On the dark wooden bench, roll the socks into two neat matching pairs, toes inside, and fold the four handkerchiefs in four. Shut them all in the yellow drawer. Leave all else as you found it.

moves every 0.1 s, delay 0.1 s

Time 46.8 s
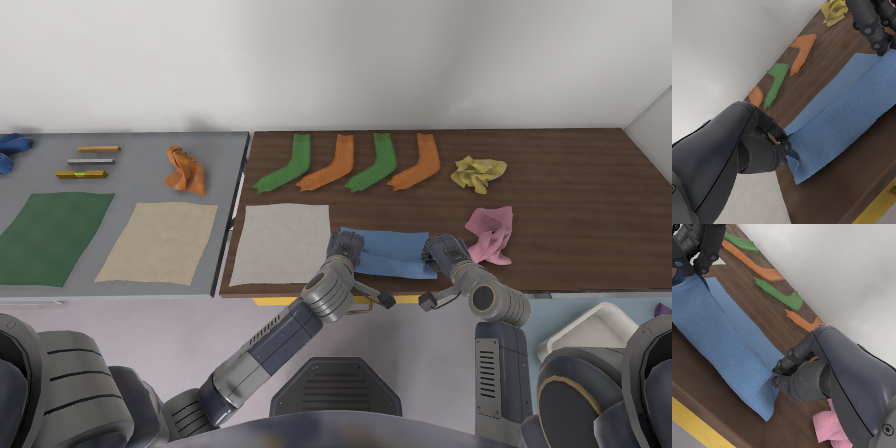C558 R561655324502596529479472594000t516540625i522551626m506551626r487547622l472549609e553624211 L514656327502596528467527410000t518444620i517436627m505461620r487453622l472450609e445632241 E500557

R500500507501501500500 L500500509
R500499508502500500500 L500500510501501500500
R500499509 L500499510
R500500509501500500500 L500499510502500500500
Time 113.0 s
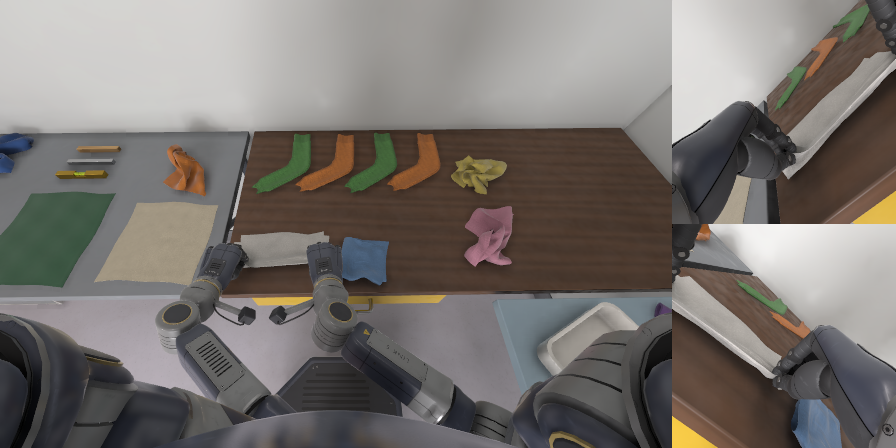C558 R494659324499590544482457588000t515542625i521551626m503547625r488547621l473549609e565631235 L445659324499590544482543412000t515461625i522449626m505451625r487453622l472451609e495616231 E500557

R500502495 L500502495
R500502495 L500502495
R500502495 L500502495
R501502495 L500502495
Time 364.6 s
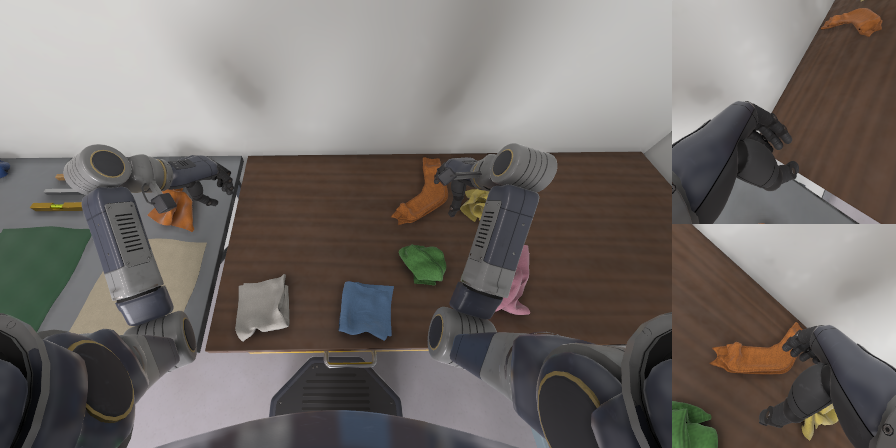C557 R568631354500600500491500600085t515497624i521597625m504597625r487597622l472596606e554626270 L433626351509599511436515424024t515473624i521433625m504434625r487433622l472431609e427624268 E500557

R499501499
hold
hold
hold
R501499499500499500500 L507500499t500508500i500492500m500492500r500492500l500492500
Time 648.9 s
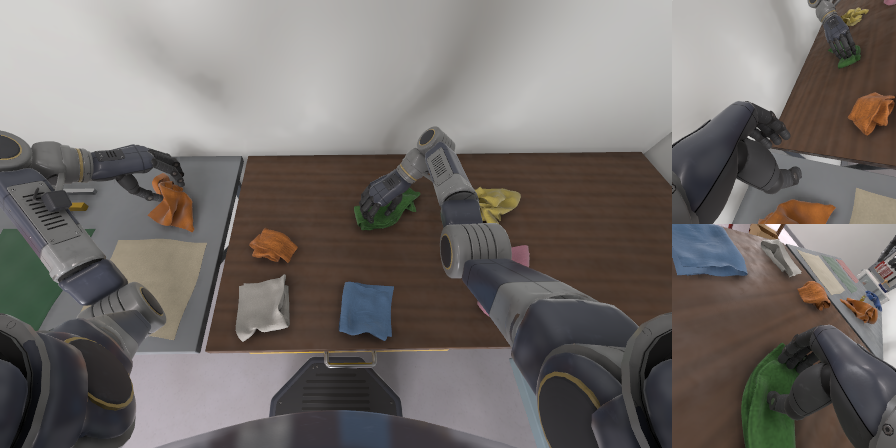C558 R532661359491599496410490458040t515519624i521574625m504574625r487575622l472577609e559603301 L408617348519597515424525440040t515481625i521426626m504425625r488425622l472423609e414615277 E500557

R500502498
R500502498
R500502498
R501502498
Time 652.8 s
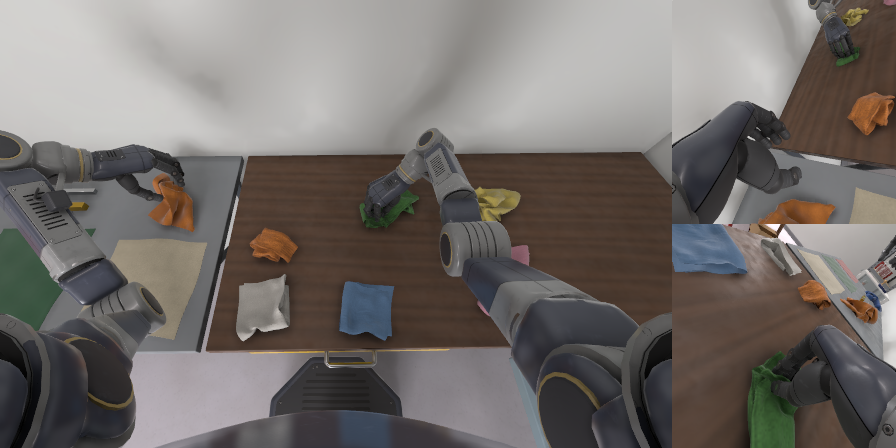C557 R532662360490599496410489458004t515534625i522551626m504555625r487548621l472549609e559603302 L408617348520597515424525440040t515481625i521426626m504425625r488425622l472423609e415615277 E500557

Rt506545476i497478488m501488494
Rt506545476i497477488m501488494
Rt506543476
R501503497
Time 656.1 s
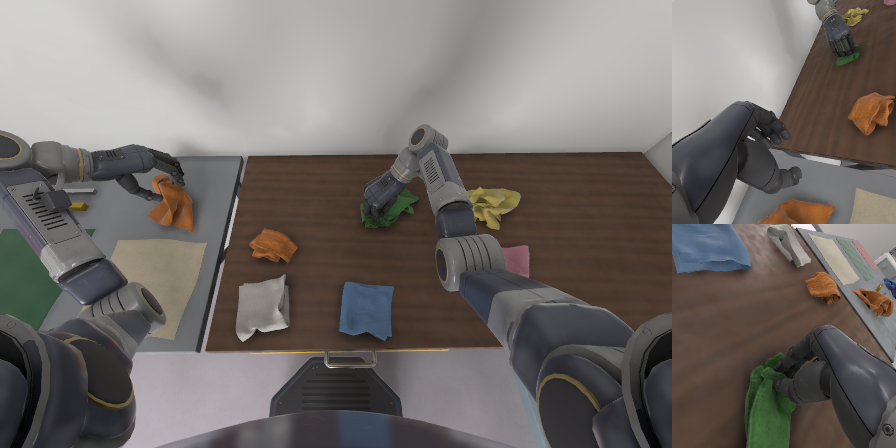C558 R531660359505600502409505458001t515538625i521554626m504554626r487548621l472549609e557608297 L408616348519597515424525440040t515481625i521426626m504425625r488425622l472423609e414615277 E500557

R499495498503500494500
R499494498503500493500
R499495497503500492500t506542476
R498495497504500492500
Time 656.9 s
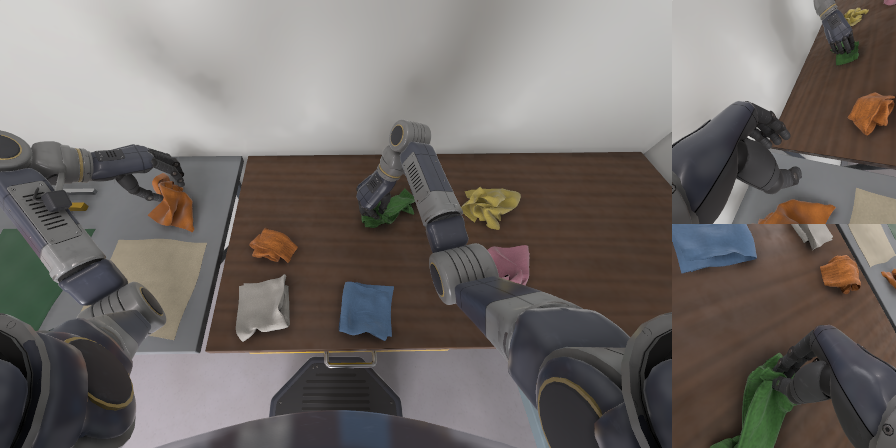C558 R530656358529595513414531460001t515538625i521554626m504554625r487547621l472549609e555612294 L408617348519597515424525440040t515481625i521426626m504425625r488425622l472423609e414615277 E500557

R498495497505500489500
R498496497505500489500
R498497497505500489500
R498497498505500489500
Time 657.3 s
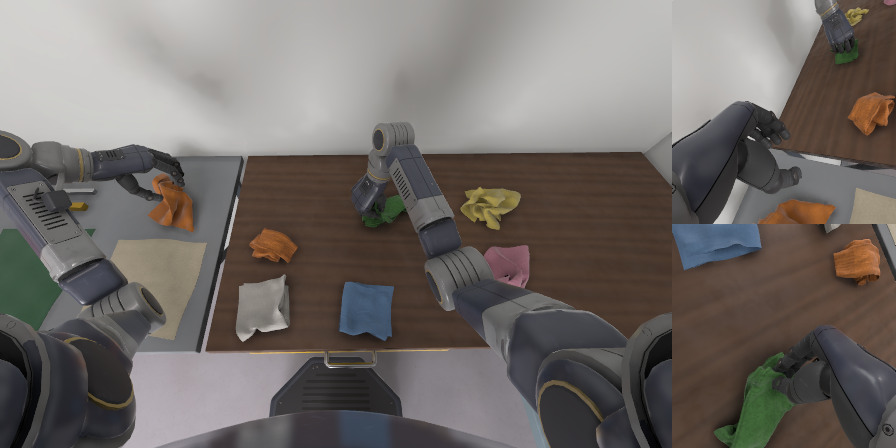C558 R530654357544588519421548463001t515538625i521553626m504554625r487547621l472549609e554613292 L408617348519597515424525440040t515481625i521426626m504425625r488425622l472423609e414615277 E500557

R498497498506500488500
R498497497506500488500
R498497497506500488500
R498498498506500488500
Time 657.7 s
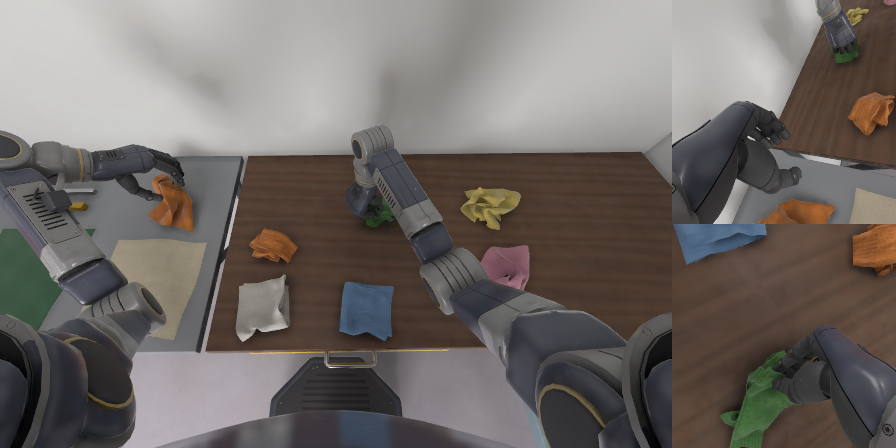C558 R529652357559576526431565468001t515538625i521553626m504554625r487547621l472549609e552614292 L408617348519597515424525440040t515481625i521426626m504425625r488425622l472423609e414615277 E500557

R499498498505500488500
R498498497505500489500
R498498498506500489500
R499498498505500489500
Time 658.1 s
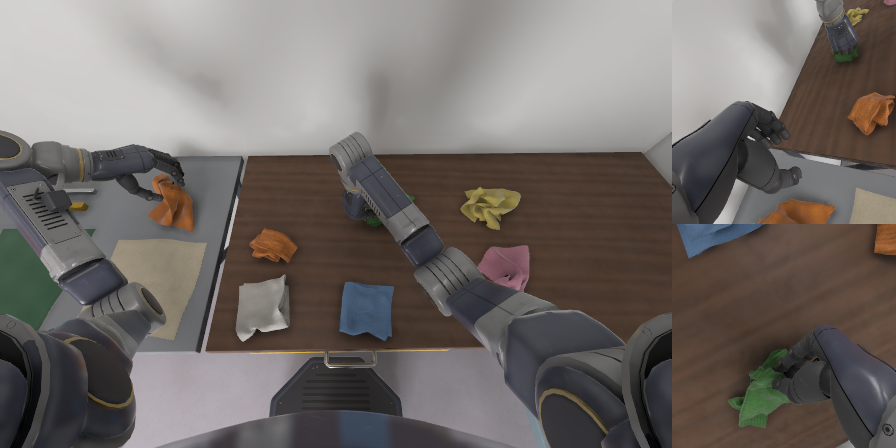C558 R529651357572562532444579474001t515538625i521553626m504554625r487547621l472549609e550614292 L408617348519597515424525440040t515481625i521426626m504425625r488425622l472423609e415615277 E500557

R499499498505500489500
R499499498505500490500
R499499498505499491500
R499499498504499491500
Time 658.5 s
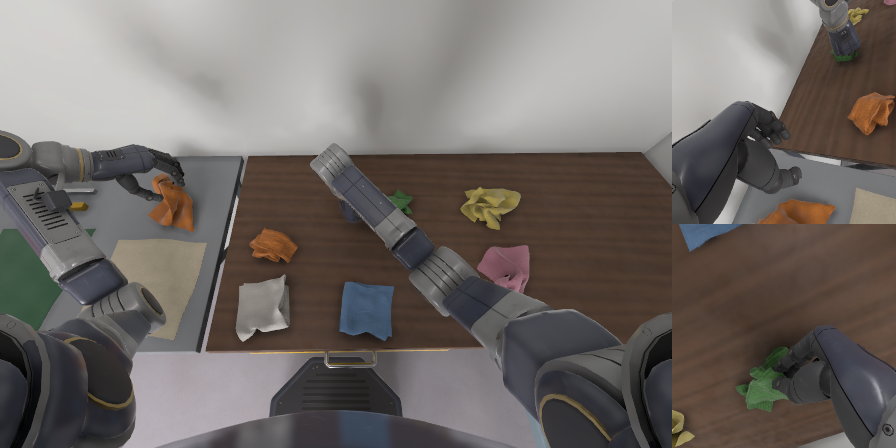C558 R528650357580547536457588480001t515538625i521553626m504554625r487547621l472549609e548613292 L408617348519597515424525440040t515481625i521426626m504425625r488425622l472423609e415615277 E500557

R499500498504500491500
R500500499504500492500
R500499499504500492500
R500500498504500493500
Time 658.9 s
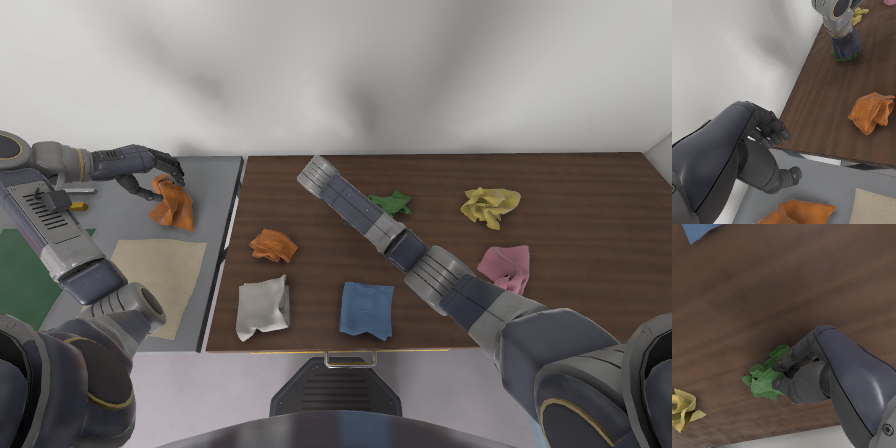C558 R528650357586534539469594485001t515538625i521553626m504554625r487547621l472549609e545613292 L408617348519597515424525440040t515481625i521426626m504425625r488425622l472423609e415615277 E500557

R500500498504500494500
R500500499503500494500
R500500499503500494500
R500500499502500495500
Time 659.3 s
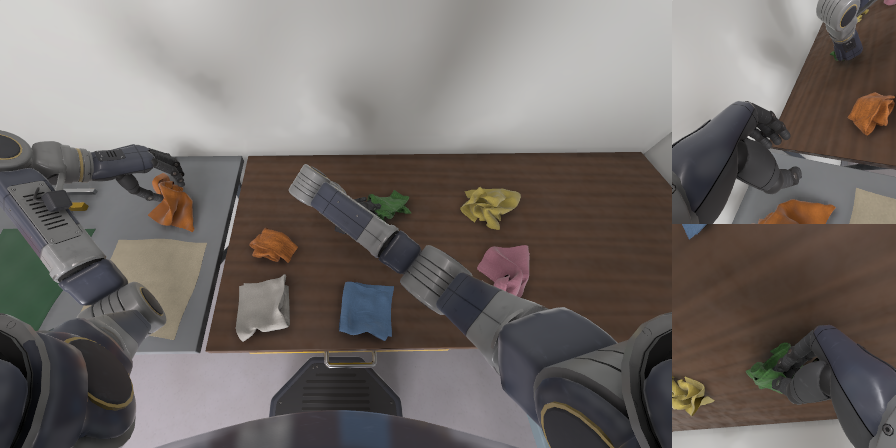C558 R527650357588524540478597490000t515538625i521553626m504554625r487547621l472549609e543612292 L408617348519597515424525440040t515481625i521426626m504425625r488425622l472423609e415615277 E500557

R500500498502500495500
R500500498502500495500
R501500499502500496500
R501500499502500496500
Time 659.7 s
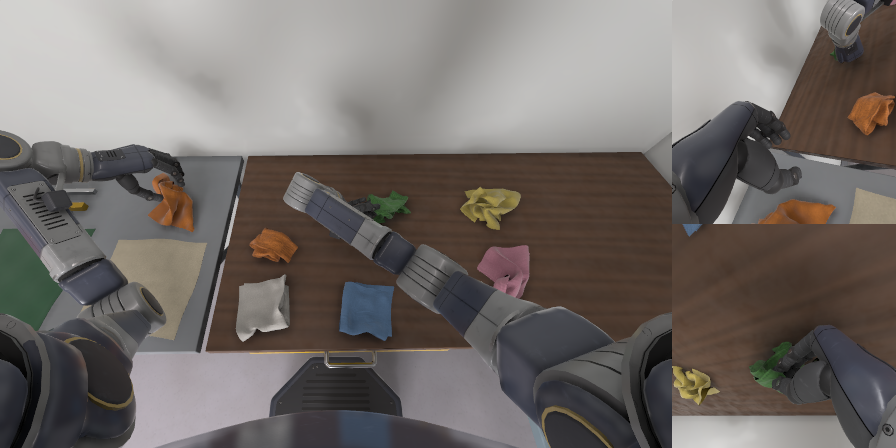C558 R527650356590516541485599493000t515538625i521553626m504554625r487547621l472549609e542612292 L408617348519597515424525440040t515481625i521426626m504425625r488425622l472423609e415615277 E500557

R500500499502500496500
hold
hold
hold
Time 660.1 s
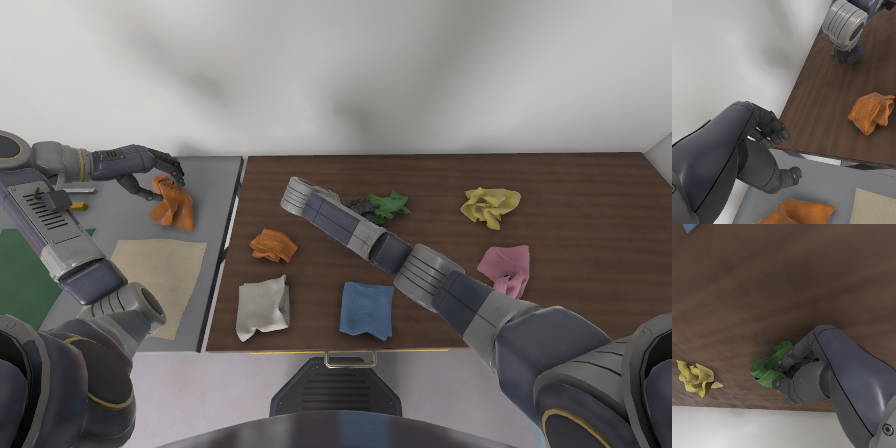C558 R527650356590513541489599494000t515538625i521553626m504554625r487547621l472549609e541611293 L408617348519597515424525440040t515481625i521426626m504425625r488425622l472423609e415615277 E500557

hold
hold
R502500499
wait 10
R502499499500500502500
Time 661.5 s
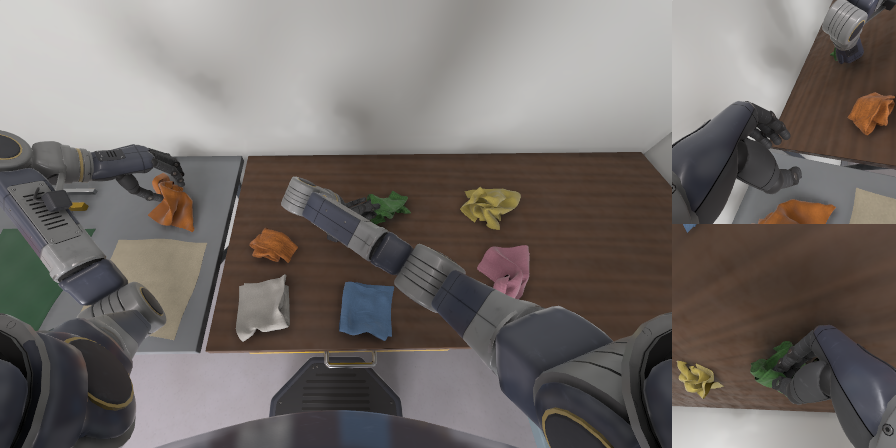C558 R527650356590513541489599494000t515538625i521553626m504554625r487547621l472549609e541611293 L408617348519597515424525440040t515481625i521426626m504425625r488425622l472423609e415615277 E500557

R502498499499500504500
R502498499498500504500
R502499499498500504500
R502499500497500505500
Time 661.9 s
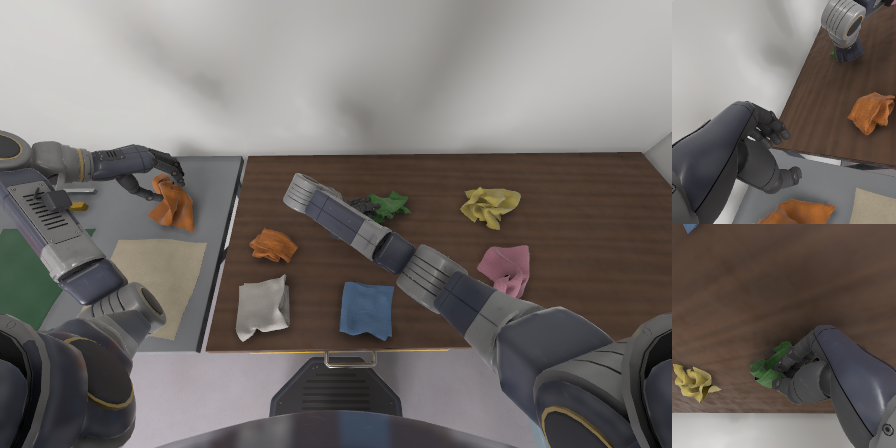C558 R528649357590518541484598492000t515538625i521553626m504554625r487547621l472549609e543612292 L408617348519597515424525440040t515481625i521426626m504425625r488425622l472423609e415615277 E500557

R502499500497500506500
R502498500498500507500
R502499500497500507500
R503499500497500507500
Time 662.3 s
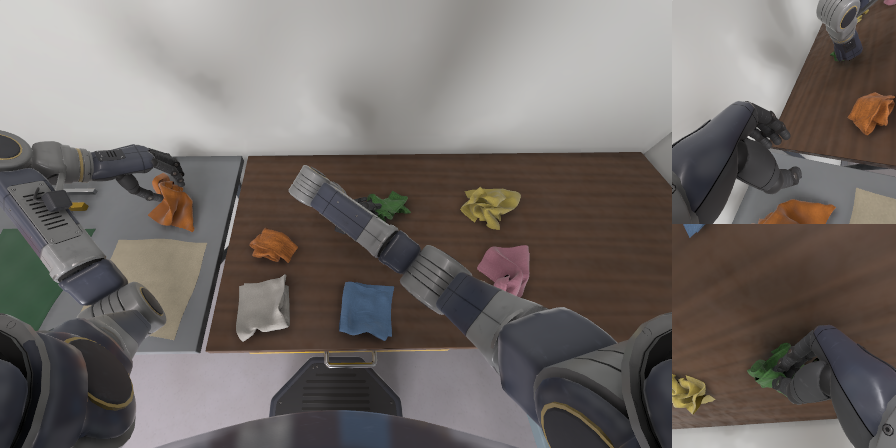C558 R528650357587528540474596488000t515538625i521554626m504554626r487547621l472549609e545613292 L408617348520597515424525440040t515481625i521426626m504425625r488425622l472423609e415615277 E500557

R503499500497500508500
R503499500496500509500
R503499500496500509500
R503500500495500510500
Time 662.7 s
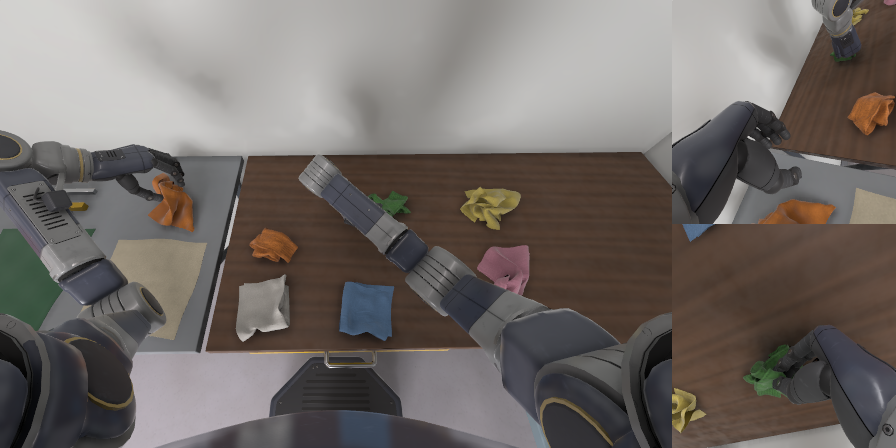C558 R529650357583541538463591483000t514539625i521554626m504554626r487547621l472549609e547613292 L408617348520597515424525440040t515481625i521426626m504425625r488425622l472423609e415615277 E500557

R504500501495500511500
R504500501495500511500
R504500500495500512500
R504500500495500512500
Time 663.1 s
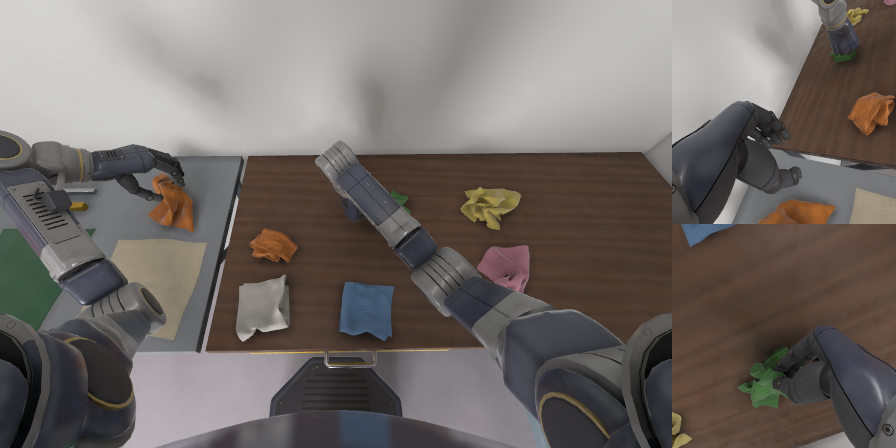C558 R529651358575557534448582476000t514539625i521554627m504554626r487547621l472549609e550614291 L408617348520597515424525440040t515481625i521426626m504425625r488425622l472423609e415615277 E500557

R505501501494500512500
R505501501494500513500
R505501501494500514500
R505502501494500513500
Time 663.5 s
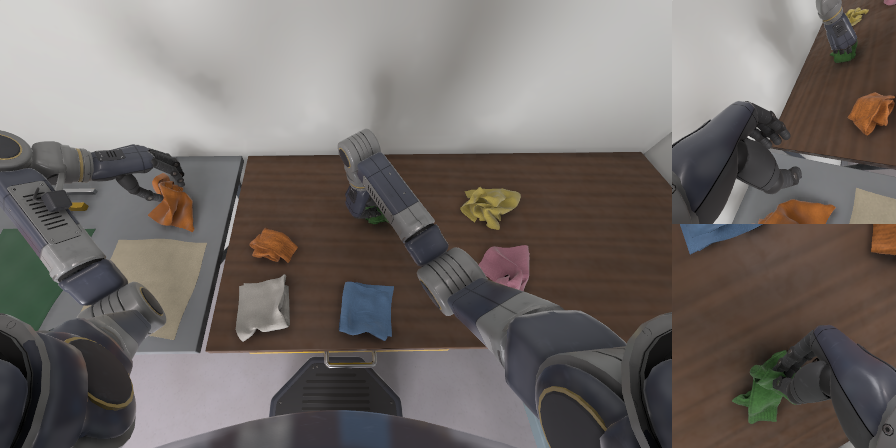C558 R531652358562573528433568470000t514539624i521554627m504555626r487547621l472549609e552614292 L408617348520597515424525440040t515481625i521426626m504425625r488425622l472423609e414615277 E500557

R505502501494500513500
R505502501494500513500
R505502502494500513500
R505502501495500513500
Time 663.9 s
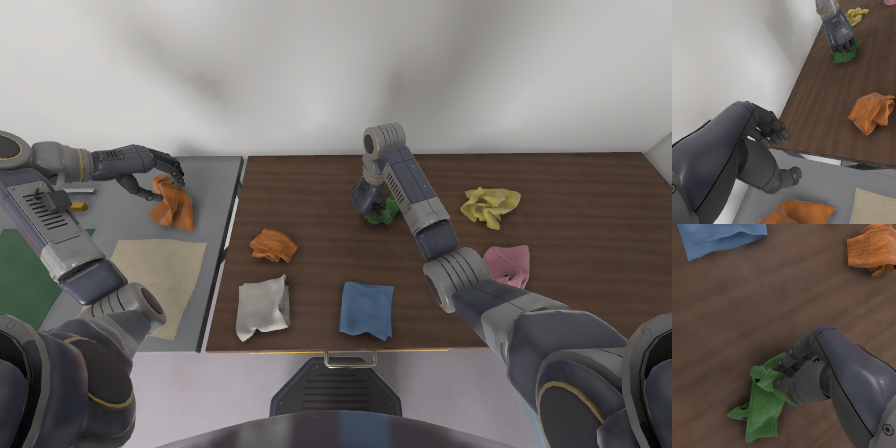C558 R532654359546586521421550464000t514539624i521554627m504555626r487547621l472549609e554613293 L408617348520597515424525440040t515481625i521426626m504425625r488425622l472423609e414615277 E500557

R505503501495500512500
R505504500495500511500
R505503501495500511500
R505503501495500511500
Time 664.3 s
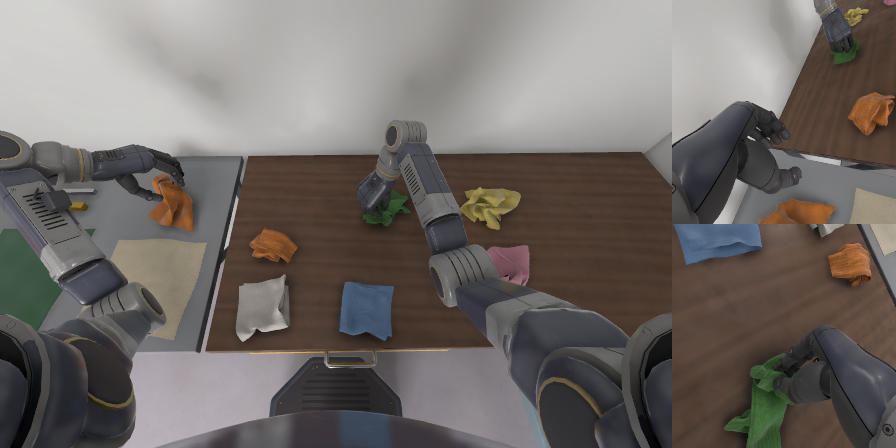C558 R533656359529595514414532461000t514540624i521554627m504555626r487547621l472549609e556611294 L408617348519597515424525440040t515481625i521426626m504425625r488425622l472423609e414615277 E500557

R504504500495500510500
R503505500496500509500t506540477
R504504501496500508500
R504503500496500507500
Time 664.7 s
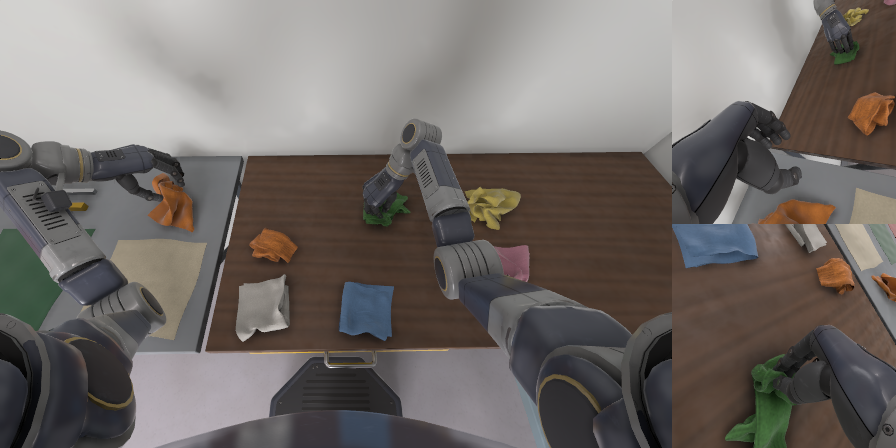C558 R533658360515599507410516459000t514540624i521554627m504555626r487547621l472549609e558609296 L408617348519597515424525440040t515481625i521426626m504425625r488425622l472423609e414615277 E500557

R503503500497500507500
R503503500498500506500
R503503499498500506500
R503503499497500506500
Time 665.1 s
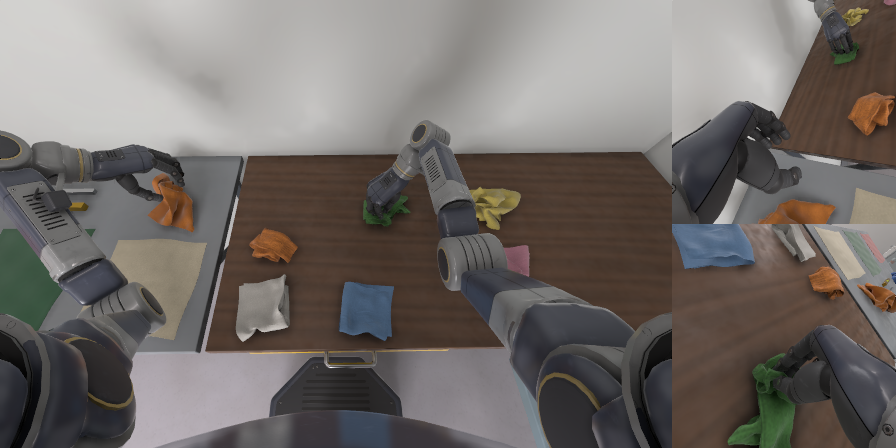C558 R534659360505600503409506458000t514540624i521554627m504555626r487547621l472549609e559607298 L408617348519597515424525440040t515481625i521426626m504425625r488425622l472423609e414615277 E500557

R502503500498500505500
R502503500498500504500
R502503499498500504500
R502502499499500503500
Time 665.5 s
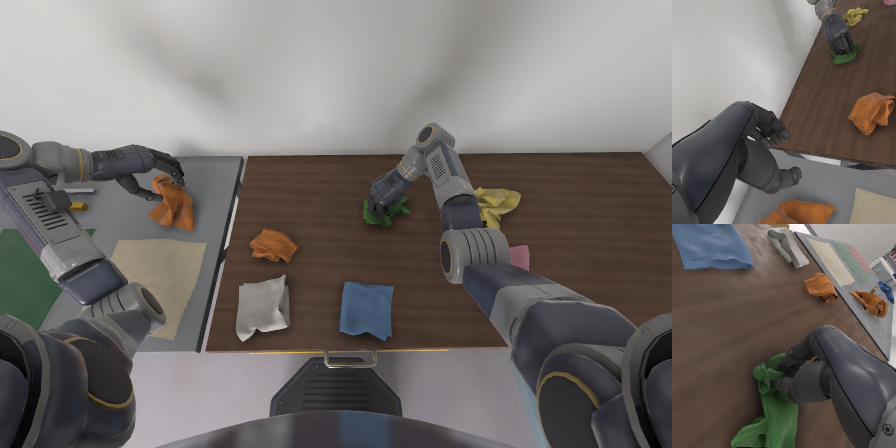C558 R535660360497600499409497458000t514540624i521554627m504555626r487547621l472549609e559604301 L408617348519597515424525440040t515481625i521426626m504425625r488425622l472423609e414615277 E500557

hold
hold
hold
R501499499500500500500
hold
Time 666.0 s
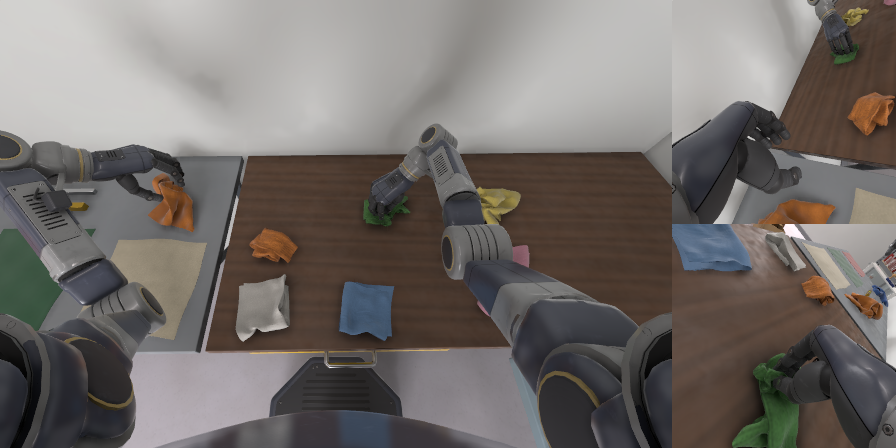C558 R535660361495600498409495458000t514540624i521554627m504555626r487547621l472549609e560604301 L408617348519597515424525440040t515481625i521426626m504425625r488425622l472423609e414615277 E500557

hold
hold
R501499499
hold
hold
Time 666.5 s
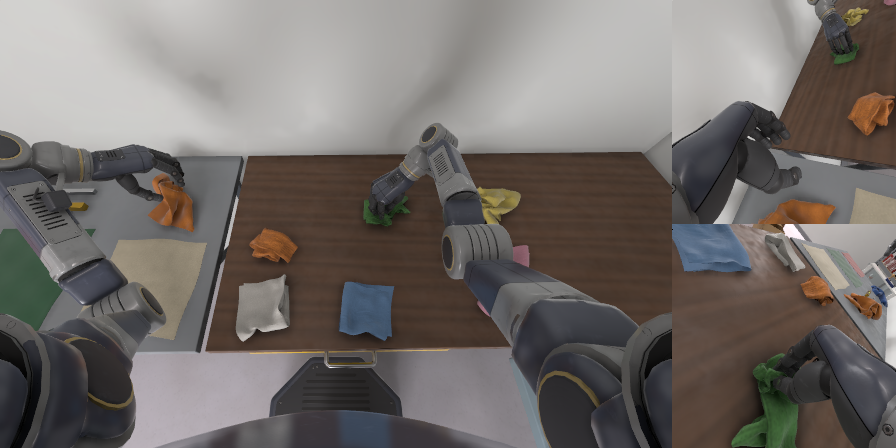C558 R535660361495600498409495458000t514540624i521554627m504555626r487547621l472549609e560604301 L408617348519597515424525440040t515481625i521426626m504425625r488425622l472423609e414615277 E500557

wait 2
R500501498t505535481i498477489m500489494r500502501l500502500
R500503498t503514493i499494497m500501498r499513502l498510501
R501503498t501488499i500513499m500515499r499522501l499522501
Rt501478500i500519499m501514499r500523501l500521500
Rt501475501i500519498m501518500r502516499l502516499
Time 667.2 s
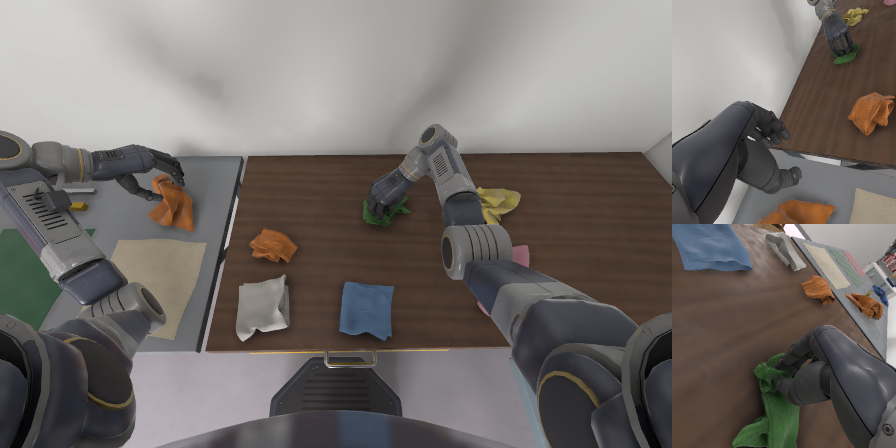C558 R535661360495600498409495458011t515536623i521561626m504564625r486564623l470565611e560604301 L408617348519597515424525440040t515481625i521426626m504425625r488425622l472423609e414615277 E500557

R500500499t500482501i500512499m501514500r501510499l501508499
Rt500495501i500503500m500510500r500504499l501505499
Rt500501500m500502500
R501499499500500499500t500503500m499497500
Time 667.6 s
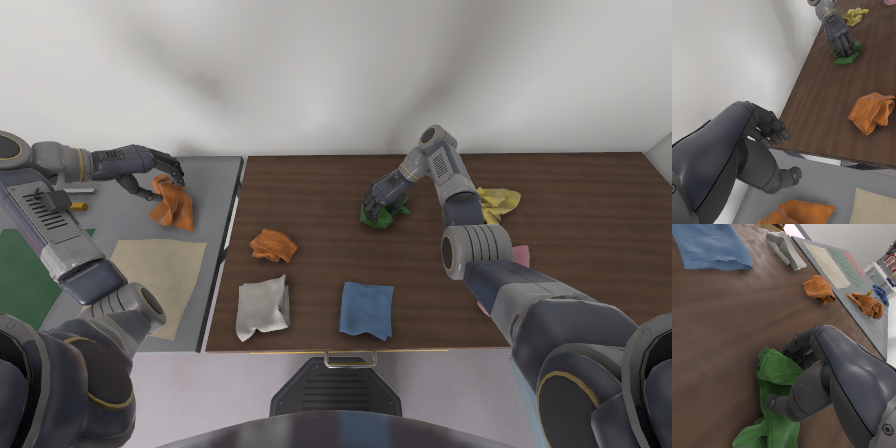C558 R535661360495600498409495458047t515516624i521576625m504580625r487576622l472577609e559604301 L408617348519597515424525440040t515481625i521426626m504425625r488425622l472423609e414615277 E500557

Rt500507500i500499500m500500501r500497500l500498500
Rt501512498i500496499m500499500
R500499498t501517497i500493499m500497500
Rt501510498r500498500l500498500
